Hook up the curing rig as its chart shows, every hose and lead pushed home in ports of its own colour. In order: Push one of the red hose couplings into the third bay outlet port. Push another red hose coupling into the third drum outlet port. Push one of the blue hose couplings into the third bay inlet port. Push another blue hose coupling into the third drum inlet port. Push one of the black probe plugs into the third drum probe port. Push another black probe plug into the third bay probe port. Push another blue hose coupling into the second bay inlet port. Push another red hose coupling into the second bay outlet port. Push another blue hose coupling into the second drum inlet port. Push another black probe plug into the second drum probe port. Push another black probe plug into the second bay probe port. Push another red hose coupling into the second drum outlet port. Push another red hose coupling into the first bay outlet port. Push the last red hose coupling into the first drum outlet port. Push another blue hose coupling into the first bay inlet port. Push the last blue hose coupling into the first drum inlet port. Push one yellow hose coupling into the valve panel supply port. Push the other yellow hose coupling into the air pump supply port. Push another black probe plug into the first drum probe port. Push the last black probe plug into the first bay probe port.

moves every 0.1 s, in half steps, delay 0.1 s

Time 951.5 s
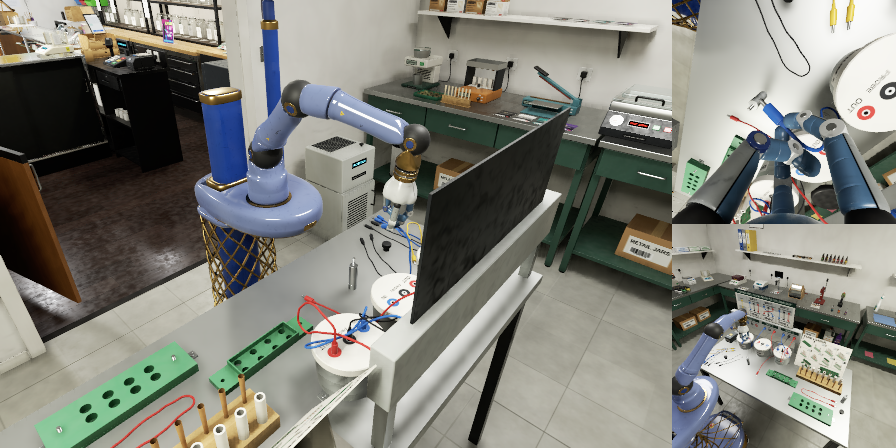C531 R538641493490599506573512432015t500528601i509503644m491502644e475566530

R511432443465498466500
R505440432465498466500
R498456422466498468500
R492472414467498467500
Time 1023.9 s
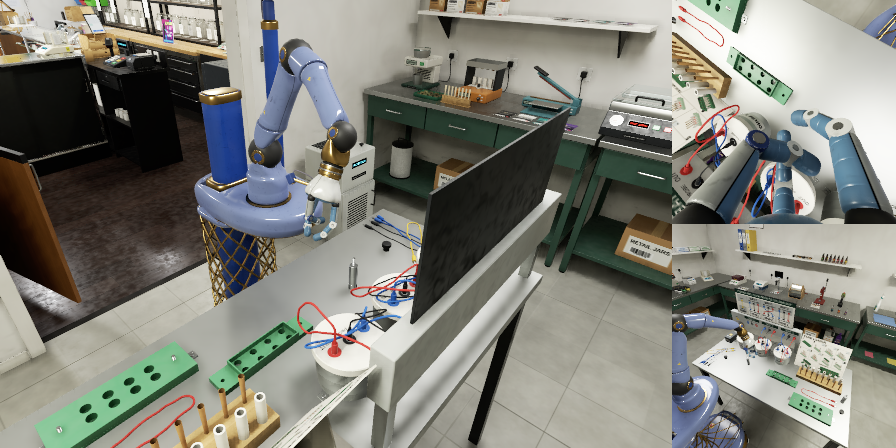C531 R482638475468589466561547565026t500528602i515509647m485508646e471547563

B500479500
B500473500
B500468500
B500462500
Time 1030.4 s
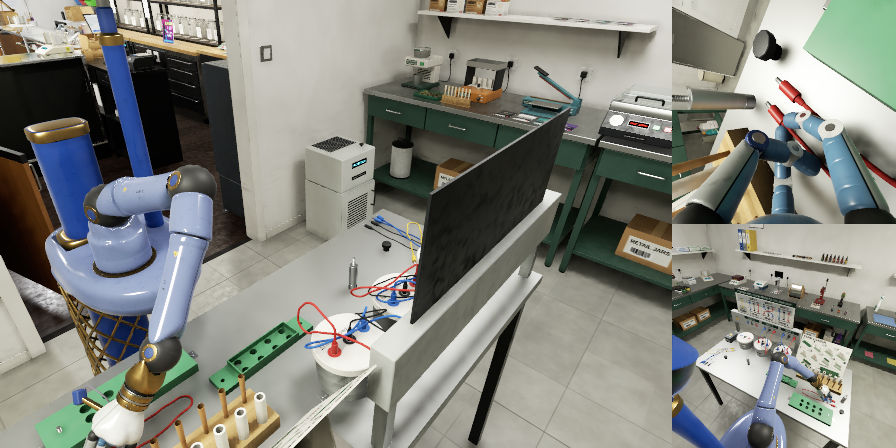C531 R387692354452568445544573552015t500528602i509502644m491502644e424593448

Ri492504497
Rt500500498m509503497
hold
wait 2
R505486506
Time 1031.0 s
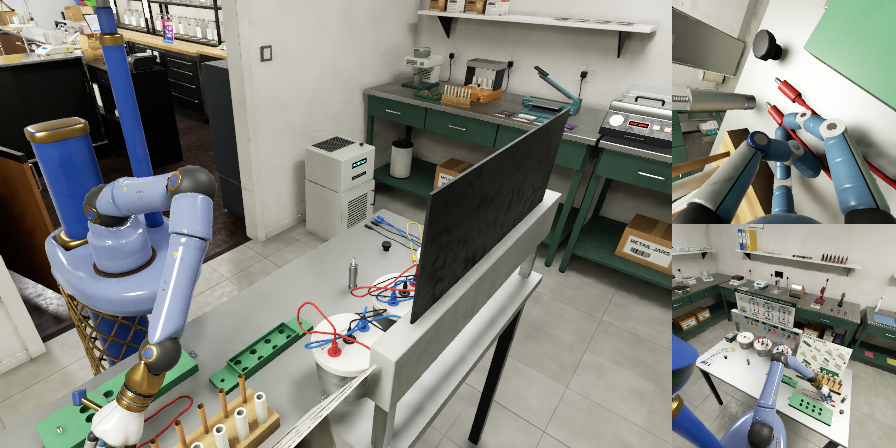C531 R387692354452568445544573552015t500528600i509503644m491503644e424593448

R512466514500498500500
R522438525499494498500t500500501i490500495m510500495
R526420534501490497500t500500502i488498494m512497494
R530410541500486496500i486497493m513496493
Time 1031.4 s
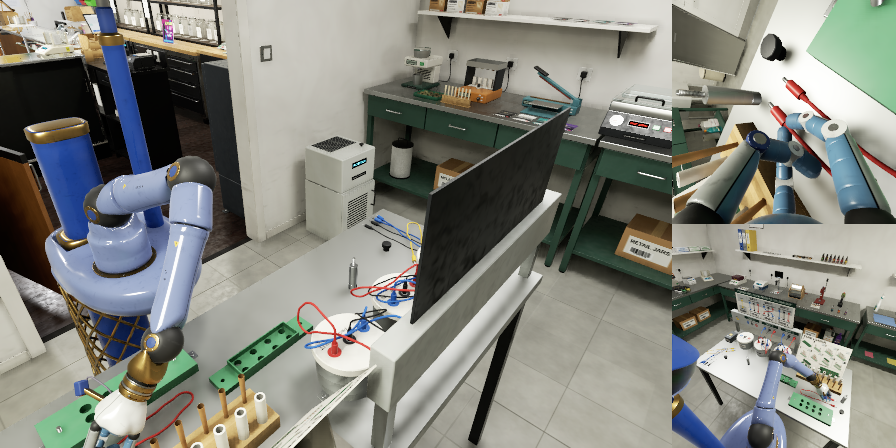C531 R390683358455569443544573553017t500528601i509506644m491506644e422583455

R531408543500482496500i485497492m514496492
R533408542501478493500t500500498i485497491m515496491
R531410543501476493500
R531410543501472493500
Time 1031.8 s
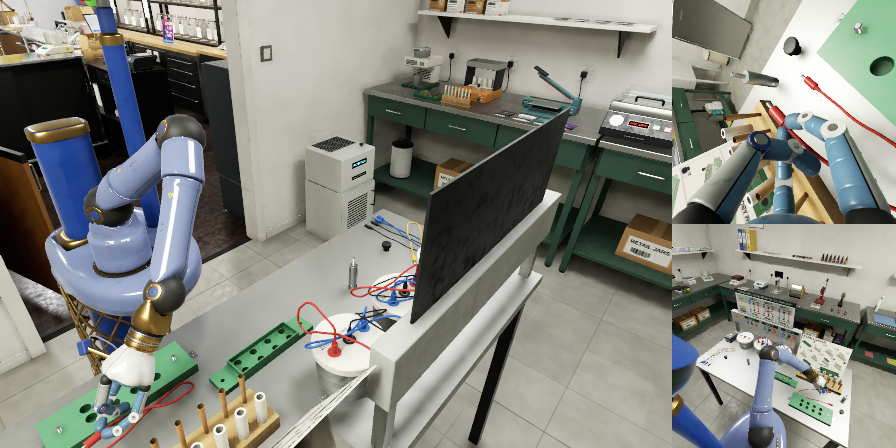C531 R397664366467571438539570559016t500528601i509504644m492505644e413565469

R531408543500470491500
R528410542502470490500e402424555
R527410540502468490500
R526410538501466488500
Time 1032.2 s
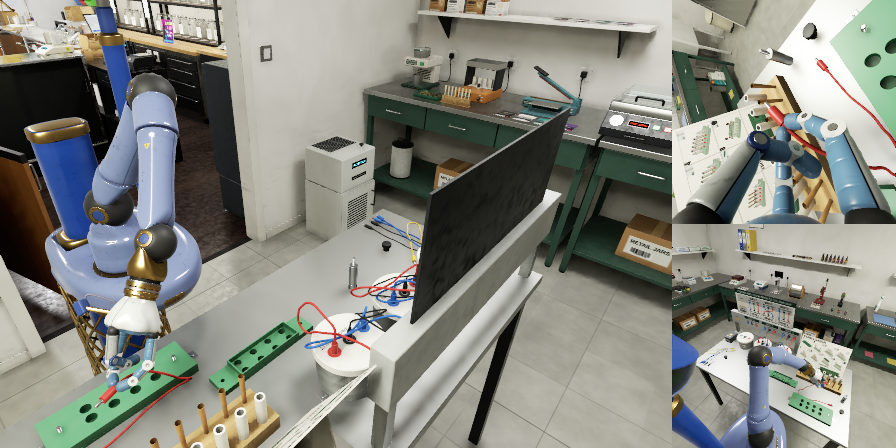C531 R404646375485573433530568567016t500528600i509504643m492504644e393549480

R523408535501464488500
R519408533502464490500
R517408529502464490500
R515406524501466488500
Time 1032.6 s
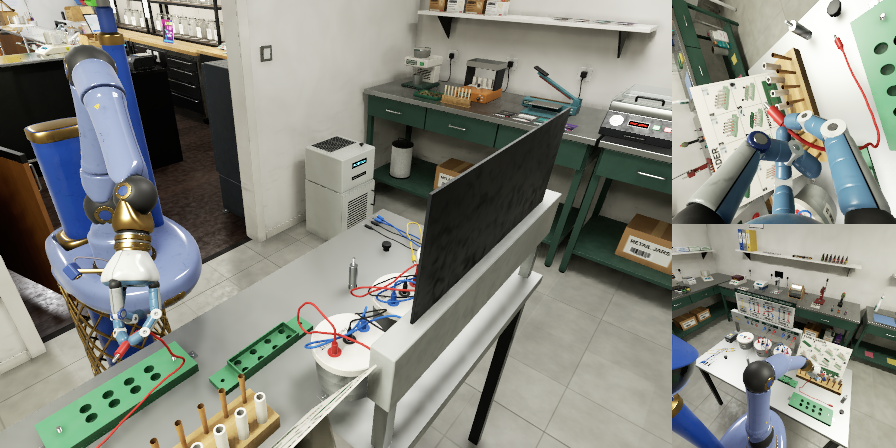C531 R410627383509574433516565574016t500528600i509504643m492504644e353541477

R511402521500466487500
R510398520500464487500
R508398516501464488500
R505398513501464488500
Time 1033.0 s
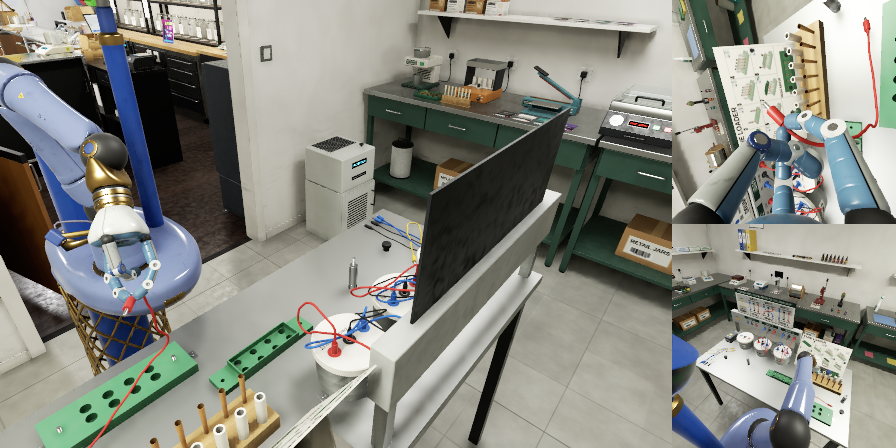C531 R413610387529573438505564577016t500528600i509504643m492504644e328547469

R502396512501464488500e424558449
R498396510501466488500e443556446
R495396507501466488500
R496396505501468488500
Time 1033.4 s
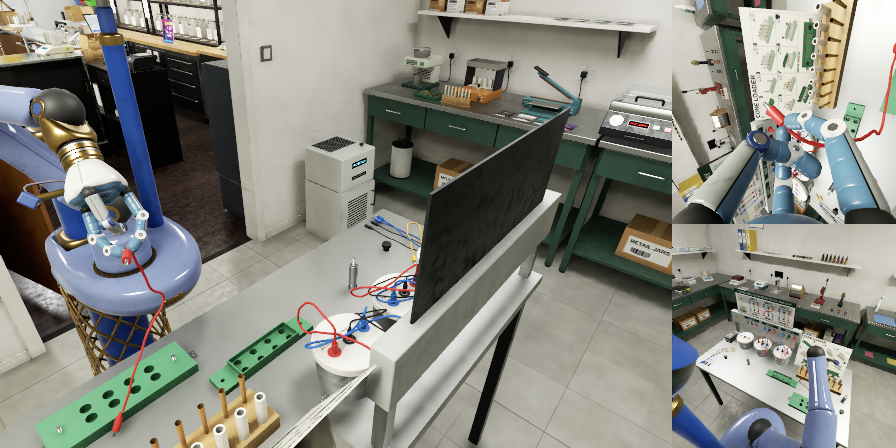C531 R414589390549570448490564576016t500528600i509504643m491504644e312558459

R493394504502470490500
R493394504502472490500
R493396504500474491500
R491394505500478491500
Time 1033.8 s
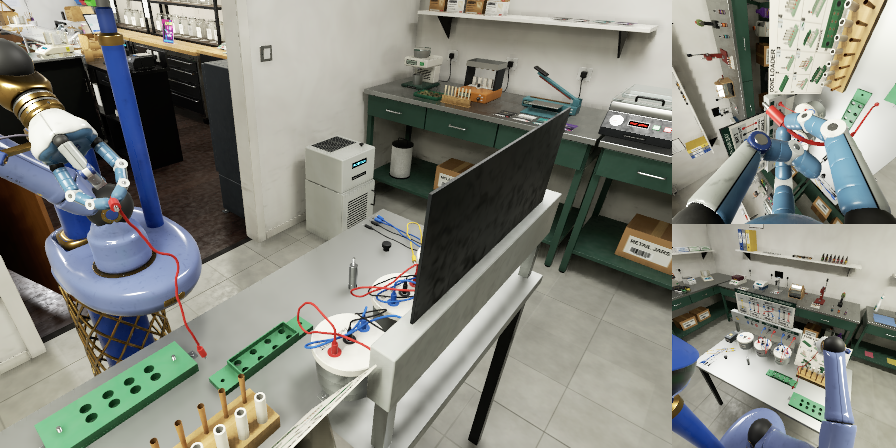C531 R414567391564566461478564574016t500528600i509504643m491504644e310564450

R493398504501480493500
R495408503500486496500
R497424504501492497500
R497446504499496498500
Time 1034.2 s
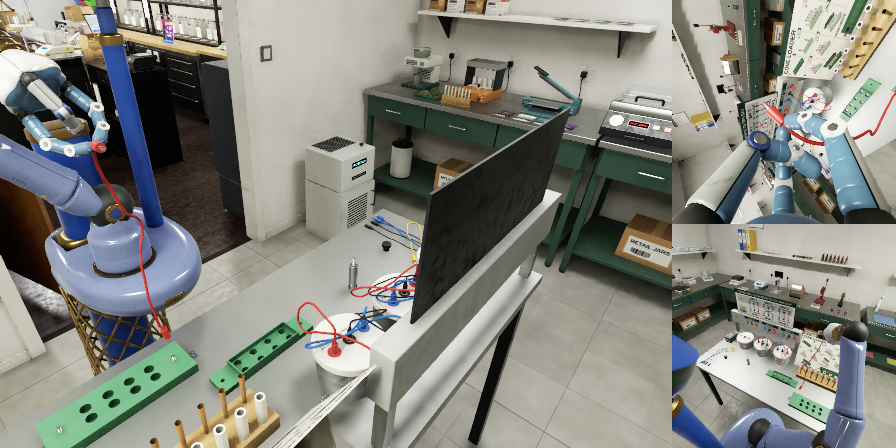C531 R412546392572563471471565570016t500528600i509504643m491504644e318562445

R499468503
R500484500
R500492500
R500496500
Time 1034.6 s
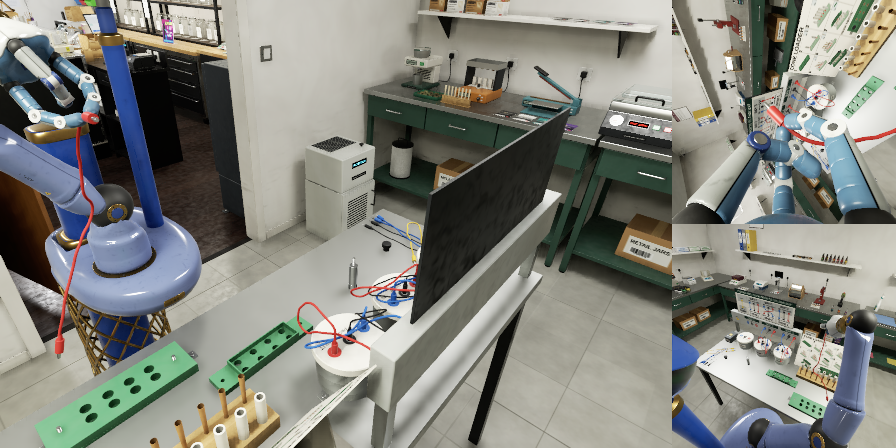C531 R412538393573563472470565569015t500528600i509504643m491504644e324559445

hold
R500498500
hold
hold
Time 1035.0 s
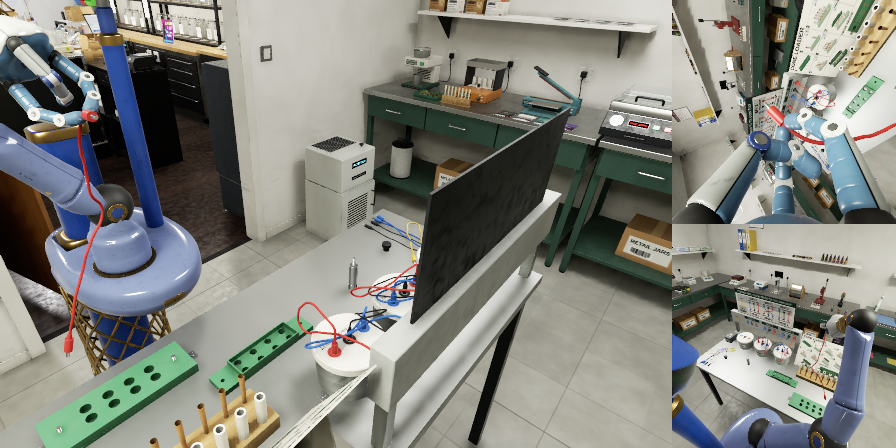C531 R412538393573563472470566569016t500528600i509504643m491504644e324559445

hold
hold
hold
B500503500
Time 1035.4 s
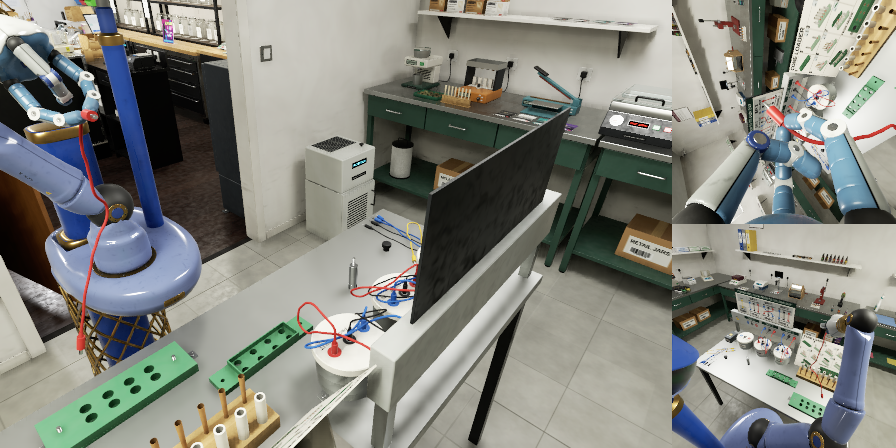C531 R412538393573563472470566569016t500528600i509504643m491504644e324559445

B500507500
B500512500
B500516500
B500521500
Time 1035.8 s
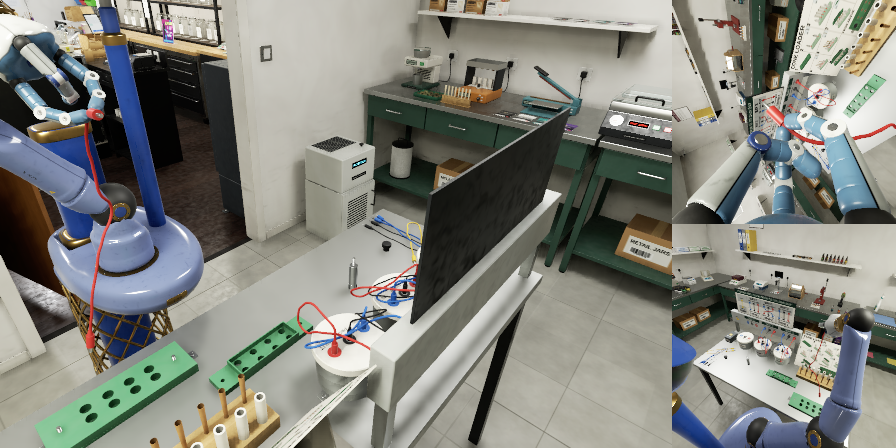C531 R414538395573563472470566569016t500528600i509504643m491504644e327559448

B500525500
B500530500
B499533500
B499538500
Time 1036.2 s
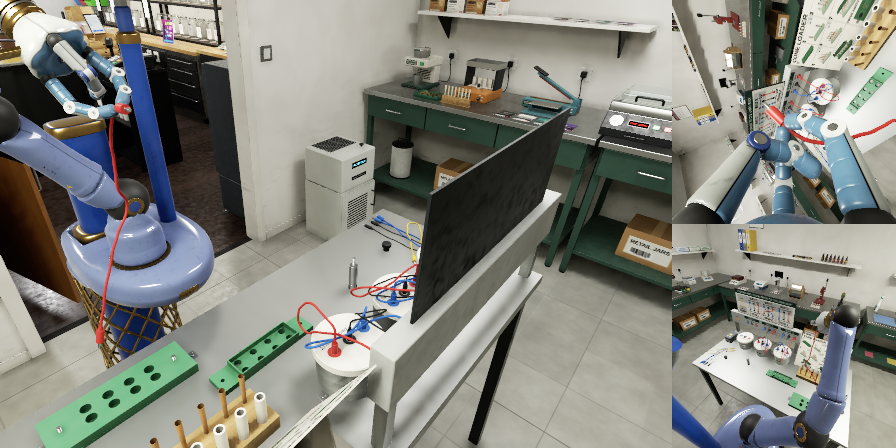C531 R422538403573563472470566569016t500528600i509504643m491504644e335559457

B500541500
B500545500
R502500499 B500548500
B500551500
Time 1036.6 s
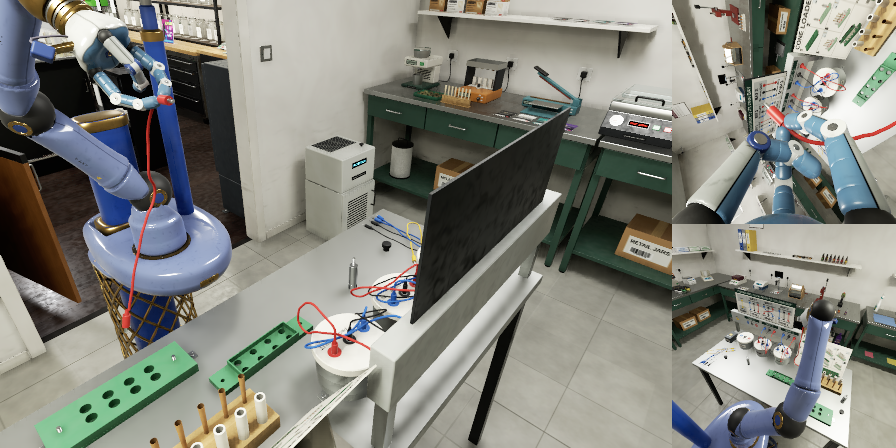C531 R433538416573563472470566569015t500528600i509504643m491504644e347559470

B500553500
B499555500
B499557500
B499559500
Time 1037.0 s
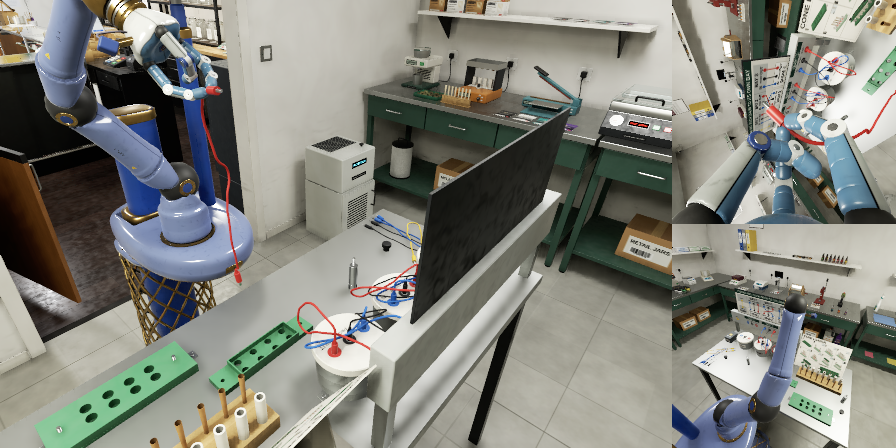C531 R448538433573563472470566569016t500528600i509504643m491504644e362559487

B500560500
B500561500
B500561500
B499562500
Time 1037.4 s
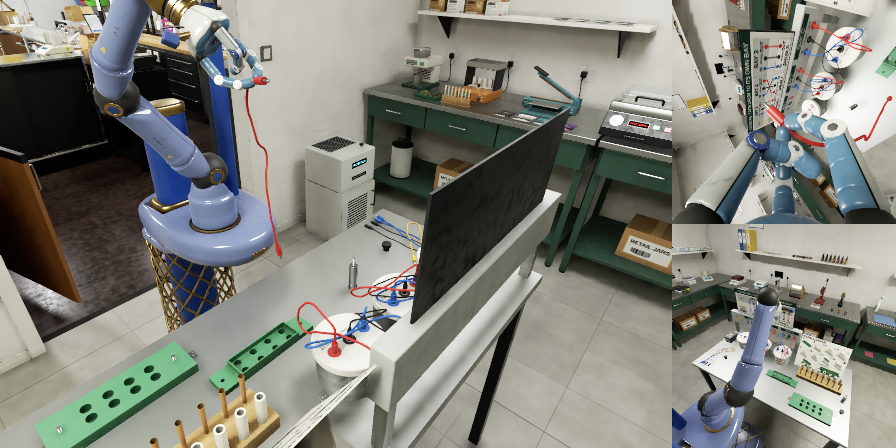C531 R465538451573563472470566569016t500528600i509504643m491504644e379559506

B499561500
B500561500
B500560500
B499559500
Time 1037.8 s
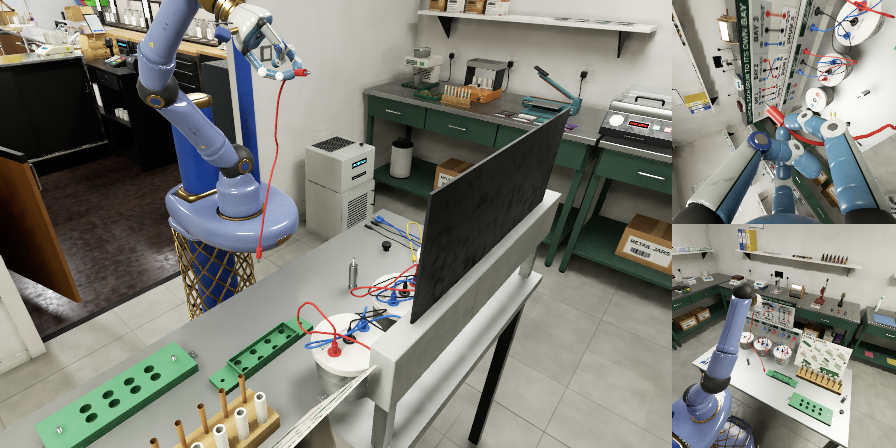C531 R482538470573563472470566569016t500528600i509504643m491504644e396559525

B499556501
B500554500
B500552500
B500550500
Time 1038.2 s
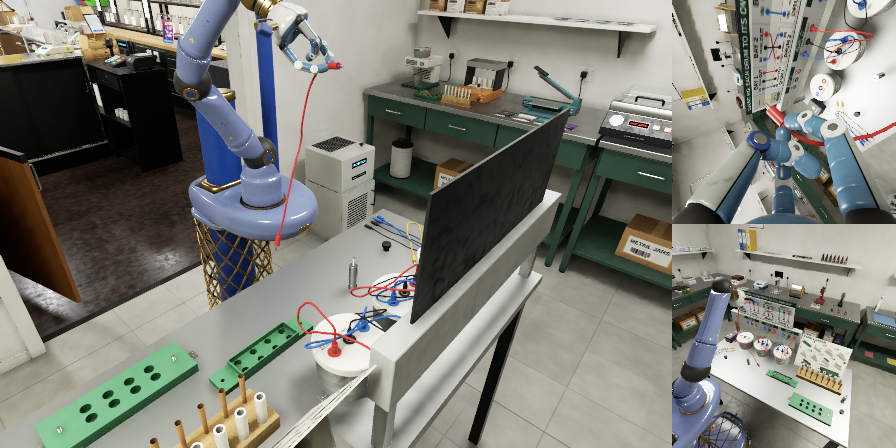C531 R498538487573563472470566569016t500528600i509504643m491504644e411559542

B499547500
B500544500
B500540500
B500536500
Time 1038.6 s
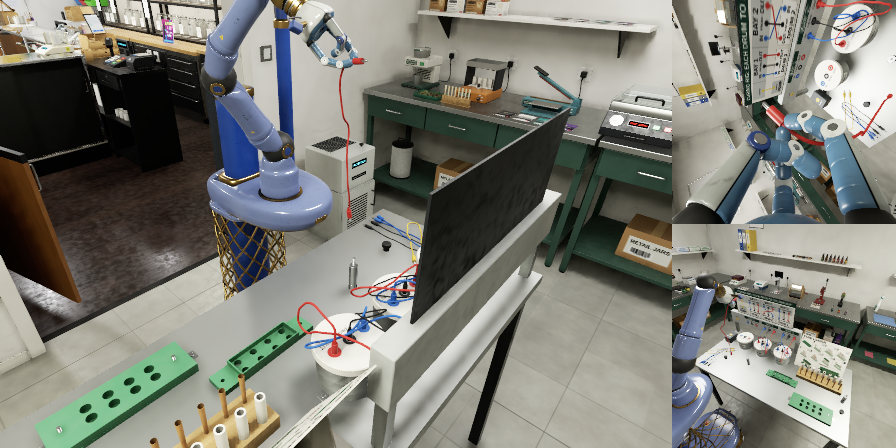C531 R511538502573563472470566569015t500528600i509504643m491504644e424559555

B499532500
B500528500
B500524500
B500519500
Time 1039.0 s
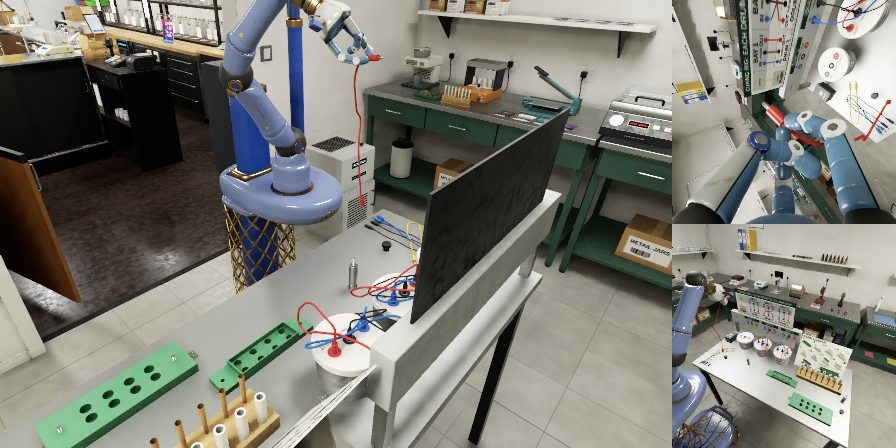C531 R518538511573563472470566569016t500528600i509504643m491504644e430559562

B500515500
B500510500
B500506500
hold
